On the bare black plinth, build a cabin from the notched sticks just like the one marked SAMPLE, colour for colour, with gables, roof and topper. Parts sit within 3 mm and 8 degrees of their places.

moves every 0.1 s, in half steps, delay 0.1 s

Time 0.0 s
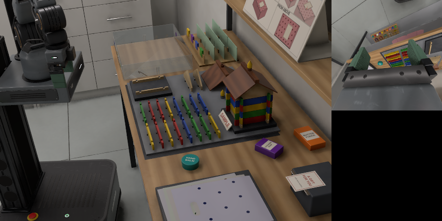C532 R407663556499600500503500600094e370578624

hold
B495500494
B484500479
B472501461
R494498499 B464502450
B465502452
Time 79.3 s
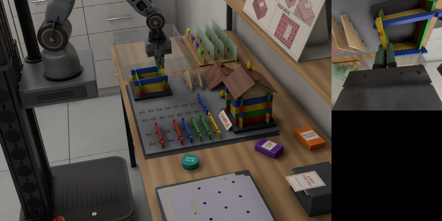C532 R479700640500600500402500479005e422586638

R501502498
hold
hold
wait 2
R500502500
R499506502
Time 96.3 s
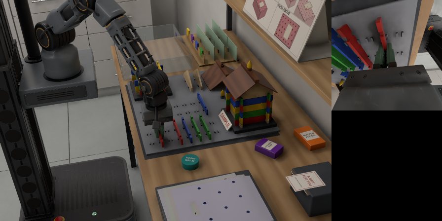C532 R478718554500600500402500480005e431608595

R497414528500514500500
R493408553500524500500
R487422588502540501500
R483446618502556501500
R481472635502564501500
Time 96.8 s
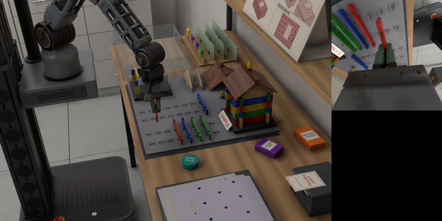C532 R476697569500600500400500503005e422592610

R478490640502568501500
R478498640502568501500
R480500641503568499500
R479502643503568499500
R479502643502568501500
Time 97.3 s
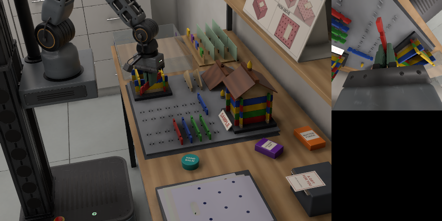C532 R471695606500600499421501561005e414583627

R479502643502568501500
R481502639503568499500
R481500626503560499500
R484502607503550499500
R490506571502534501500
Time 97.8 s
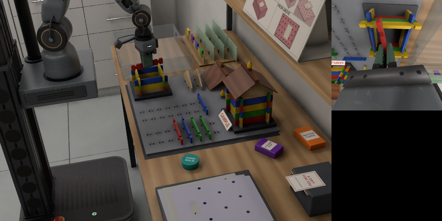C532 R466695641500600499468501595005e410581639

R497508537502518501500
R500510513503508499500
R500508504
R500506500
hold
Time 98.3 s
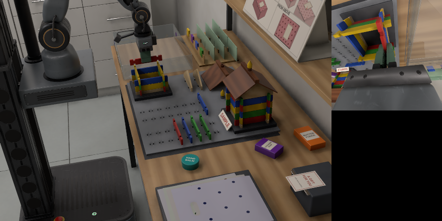C532 R465697649500600500480500598005e411581641

hold
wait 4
R500502500
R500506500500498500500
R499510502
R501510503
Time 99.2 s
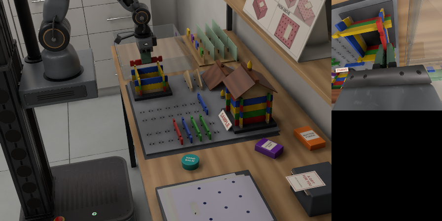C532 R465698649500600500479500598005e412582641

R500510500
R501510498
R500510500
R500510500
R500508500
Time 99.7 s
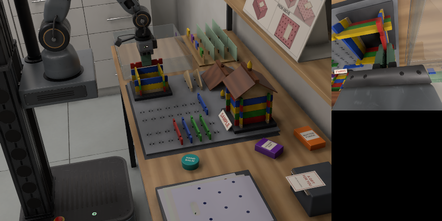C532 R465701649500600500479500598005e414583641

R500506500
hold
hold
R500502500500500500517
hold
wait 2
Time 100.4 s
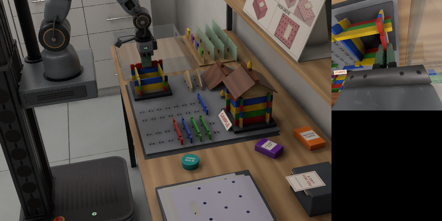C532 R465702649500600500479500598005e415583641

hold
hold
hold
hold
R500490500
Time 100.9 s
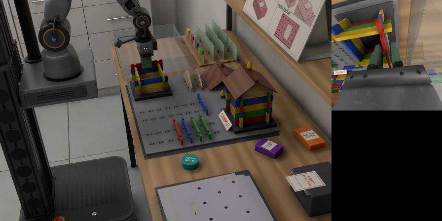C532 R465702649500600500479500598022e415583641

R501478498
R502466496500498500500
R504460488500494500500
R512470464500482500500
R521486434500468500500
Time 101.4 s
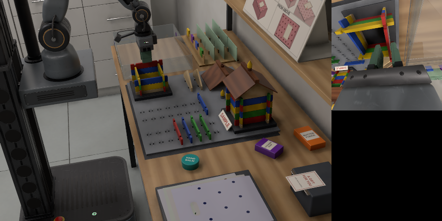C532 R466694645500600500473500596022e409581639

R531498403499454502500
R536500384499442502500
R540500372498436499500
R542500368498436499500
R543500367498436499500
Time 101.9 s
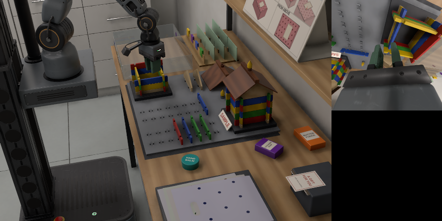C532 R476693615500600501429499570022e417584629

R542502368498434499500
R543508367498434499500
R542516368497434501500
R543536367496434500500
R543556371498438499500
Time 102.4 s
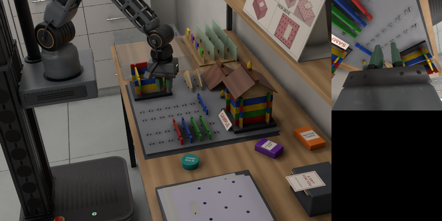C532 R486697580500600500402499517022e428595612

R539566383498442499500
R532564401498450499500
R520546436498468499500
R511526467498484499500
R504514488
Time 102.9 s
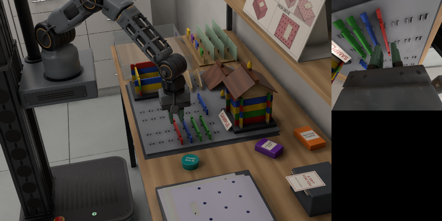C532 R493710558499600501402499480022e437611598

R502510496498498499500
R502506501
R502502501
hold
R500502500
hold
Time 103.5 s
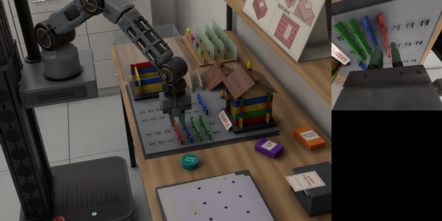C532 R493712557500600500402500479022e437612598

hold
hold
R500508500
R501518503
R501528503
R500532500
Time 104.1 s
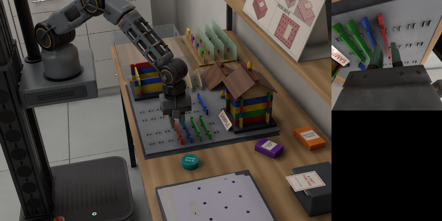C532 R493714558500600500402500480022e438614598

R500530500
R500524500500500500478
R500516500
R501508498
hold
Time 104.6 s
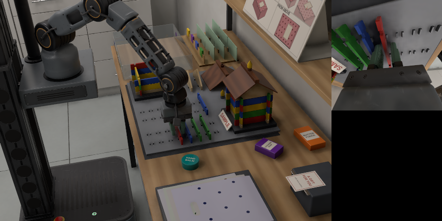C532 R493721558500600500402500479013e440618596

hold
hold
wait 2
R499494502
R499482502
R499456502500502500500
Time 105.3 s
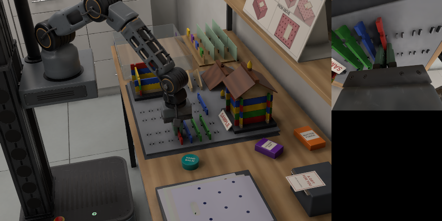C532 R493720558500600500402500480005e440616597

R498432508500506500500
R490414528500518500500
R483408550500532500500
R473422572502548501500
R469444590502558501500
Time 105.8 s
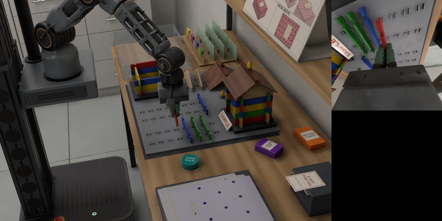C532 R491703563500600499400500493005e434604603

R466472595502564501500
R465490597502564501500
R465500597502564501500
R466500599502566501500
R466500599502566501500
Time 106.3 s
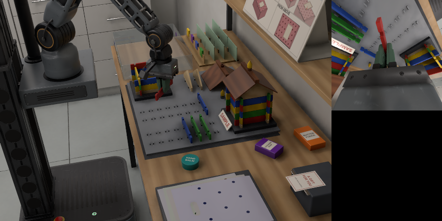C532 R482695591500600500415500553005e423589620

R465502597502564501500
R465502597501564498500
R465502597501564498500
R469500588502558501500
R474502575502550501500
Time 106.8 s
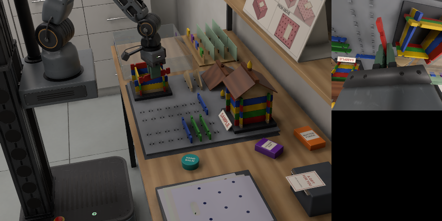C532 R473695617501600499460501591005e415583631

R484506548502532501500
R491510525502516501500
R497510510502506501500
R498508504
R500506500
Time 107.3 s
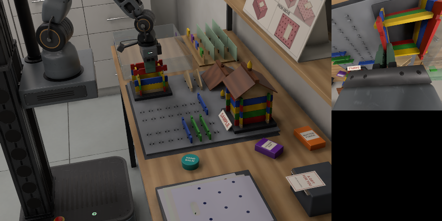C532 R470697626500600500480500598005e414583633

hold
hold
hold
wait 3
R500502500
R498506499
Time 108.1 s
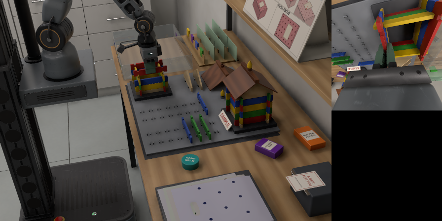C532 R470697626500600500479500598005e415583633

R498510499
R500510500
R500510500
R500510500
R500510500
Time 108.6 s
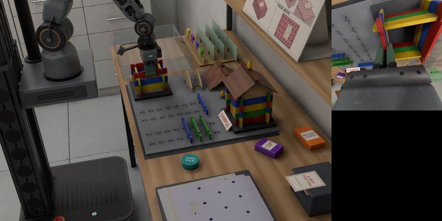C532 R470700626500600500479500598005e417584633

R500508500
R500508500
R500506500
hold
R500502500
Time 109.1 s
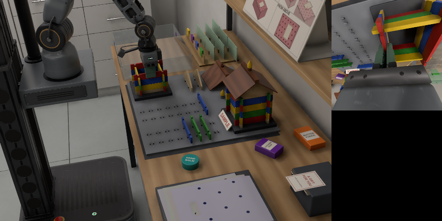C532 R470702626500600500479500598005e418584632

hold
hold
R500502500500500500517
hold
hold
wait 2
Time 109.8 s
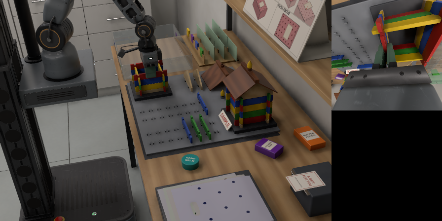C532 R470702626499600500479500598016e418585632

hold
hold
hold
R500490500
R500478500
R504464497500496500500
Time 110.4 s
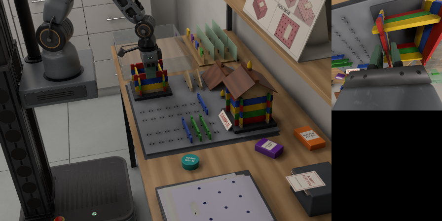C532 R470700626500600500479500598022e417584633

R513458493500488500500
R531470485500472500500
R550488474500454500500
R565498466500440500500
R572500461500432500500
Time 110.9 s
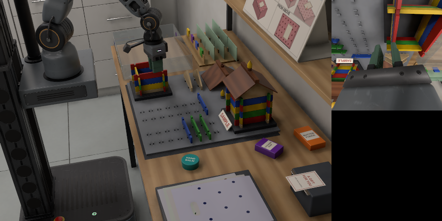C532 R480694620500600500449500586022e419585631

R576500459498428499500
R576502459498428499500
R576506459500426500500
R575514460500426500500
R577536461499428497500
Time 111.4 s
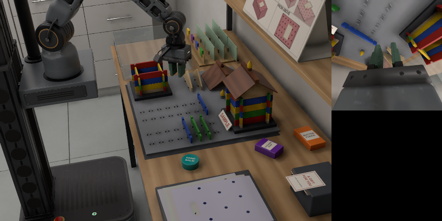C532 R500695609499600500406499535022e433595625

R575556460499430497500
R569564464498436499500
R559562470498444499500
R537544481499464497500
R519524490501482498500
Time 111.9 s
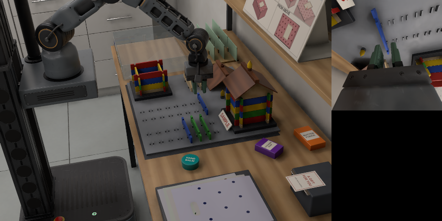C532 R516710600499600500402499483022e448613619

R506510497
R501510498498498499500
R500506500
R500504500500500500500
hold
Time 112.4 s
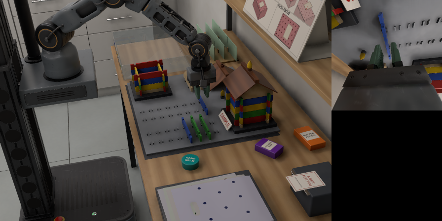C532 R517712600500600500402500479022e449615619

R500500500
hold
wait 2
R500508500
R500518500
R500528500
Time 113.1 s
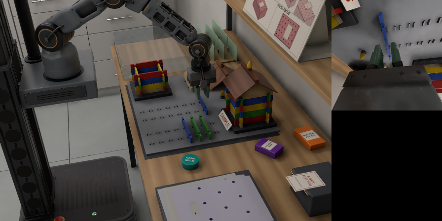C532 R517713600500600500402500480022e450616619

R500532500
R500530500
R500524500500500500478
R500514500
R502506501
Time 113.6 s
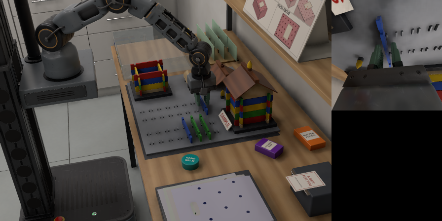C532 R517720600500600500402500480022e452620618

hold
hold
hold
hold
hold
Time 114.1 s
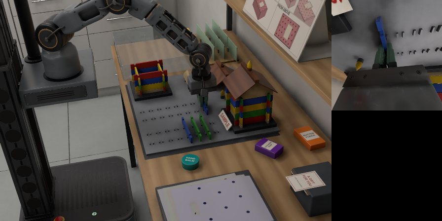C532 R517721600500600500402500480006e452620618

hold
R498494499
R497484501
R496458503
R493432510
R471410530
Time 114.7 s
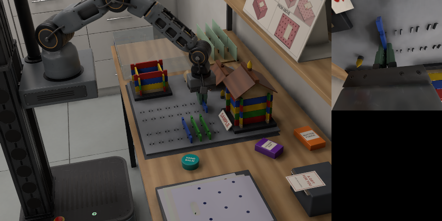C532 R517715600500600500402500480005e449614619

R448404552
R425412578
R407432596
R398460604
R399482603
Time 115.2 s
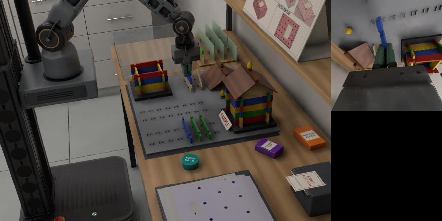C532 R499693619501600499402501480005e429591631

R408496594
R421500581
R447506553
R473512526
R490512511
